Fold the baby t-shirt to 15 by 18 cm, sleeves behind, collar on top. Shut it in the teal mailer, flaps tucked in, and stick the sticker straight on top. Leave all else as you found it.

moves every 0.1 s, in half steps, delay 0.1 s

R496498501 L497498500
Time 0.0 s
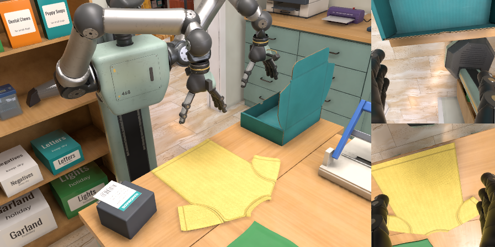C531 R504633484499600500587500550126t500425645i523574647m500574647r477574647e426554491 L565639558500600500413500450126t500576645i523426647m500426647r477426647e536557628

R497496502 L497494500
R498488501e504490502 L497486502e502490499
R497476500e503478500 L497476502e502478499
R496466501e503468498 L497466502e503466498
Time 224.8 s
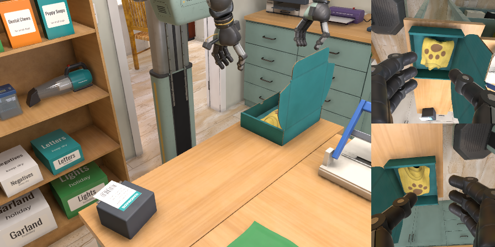C531 R532604515520597517436500577045t500468645i523530647m500530646r477530647e444521505 L611604555480597483564500423045t500532645i523469647m500469647r477469647e623518641

R522498476 L514498495
R530500467 L518500491
R534500462 L523500488
R538498457 L525500486
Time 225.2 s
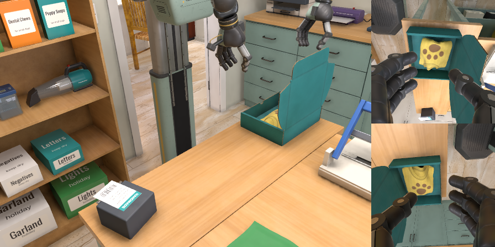C531 R537604510520597517436499577045t500468645i523530647m500530646r477530647e449521505 L613604553480597483564500423045t500532645i523469647m500469647r477469647e622518640

R539498456 L525500486
R541500455 L524500485
R544502452 L525500484500498500500
R546502451 L526500481
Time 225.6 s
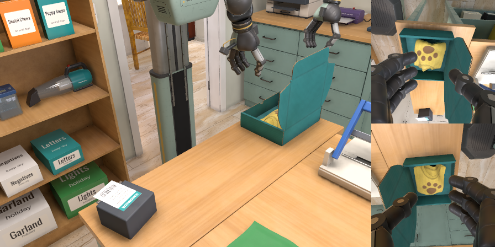C531 R547605498519597517436499577045t500468645i523530647m500530646r477530647e463521505 L620604549480597483564500423045t500532645i523469647m500469647r477469647e621518634

R544502455499500498500 L526502481
R540502460e565498514 L523502480
R536502465t500501500 L520502480i500501500
R532504469 L516502478
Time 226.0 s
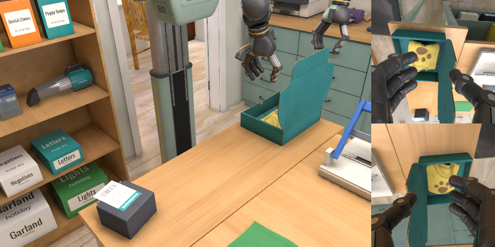C531 R556606489519597518436499577045t500468645i523530647m500530646r477530647e473521507 L625605545480597483565500424045t500532645i523469647m500469647r477469647e619519630

R526510475t500502500i500498500m500498500r500498500 L514506479t500498500i500502500m500502500r500502500
R524514482499498498500t500504499 L512514476t500496499
R518520487t500502500i500499500m500499500r500499500 L510520477t500498500m500501500r500501500
R512522493 L505522486
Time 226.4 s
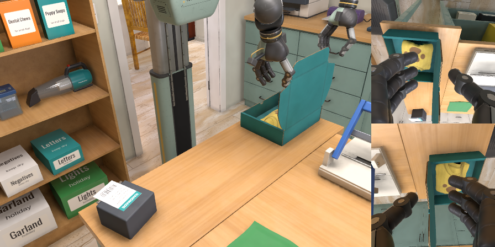C531 R562608483520596517435500576042t500469645i523529647m500529646r477529647e483522509 L629607539480596483564500424042t500531645i523471647m500471647r477471647e616521622

R510522500t500504499i500498500m500498500r500498500 L500522493t500496499i500503499m500502499r500502499
R506522505t500502500i500499500m500499500r500499500 L498522497t500498500i500502500m500501500r500501500
R503522508t500504500i500495500m500496500r500496500 L494522499t500495500i500505500m500504500r500504500
R503524508t500503500i500495500m500495500r500495500 L492522499
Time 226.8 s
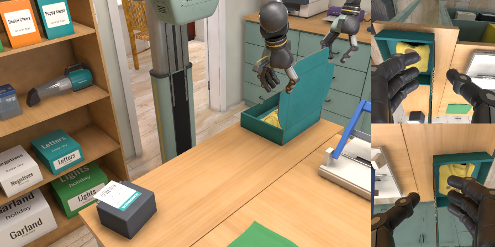C531 R565614482520596517435500576038t500472645i523528647m500528646r477528646e487526510 L630612537480597483564500424038t500528645i523473646m500472646r477472646e615525619

R502522506t500505500i500495500 L492522499t500495500i500505500m500504500r500504500
R502520506i500496500m500495500r500496500 L493522498t500497500m500504500r500504500
R502520506i500499500m500499500r500499500 L493520498i500501500m500501500r500501500
R502518506t500501500i500499500m500499500r500499500 L493518500t500495499i500502500m500502500r500502500
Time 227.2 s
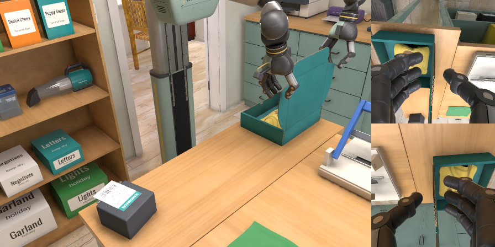C531 R566619483520597517435500576029t500476645i523523647m500523646r477523646e488529510 L629618536480597483565500424030t500524645i523478647m500476646r477476646e615528618

R499514506t500502500i500497500m500497500r500496500 L494516502t500497500i500503500m500502500r500502500
R499512506t500503500i500499500m500499500r500499500 L494512502t500499500i500501500m500500501r500500501
R499512506t500501500i500499500 L493510500t500497499i500502500m500502500r500502500
Rm500499500r500499500 Lt500500501m500501500r500501500
